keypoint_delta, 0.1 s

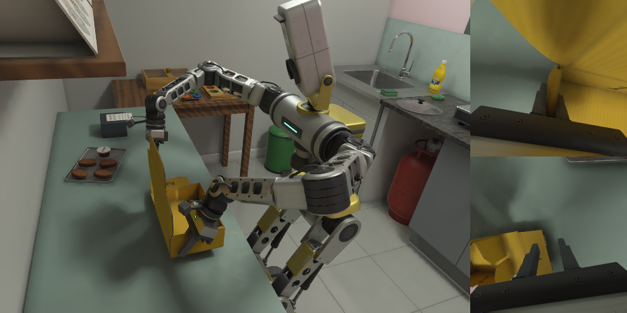R -247 646 1059, -1 94 -34, -36 31 88, 36. L -94 685 678, -49 85 -20, -38 0 93, 9. Base. Camera 742, 4 49 87, 100 -7 0

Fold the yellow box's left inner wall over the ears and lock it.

R501521497488511532514489469 L500501500504499492497499508 B500500500
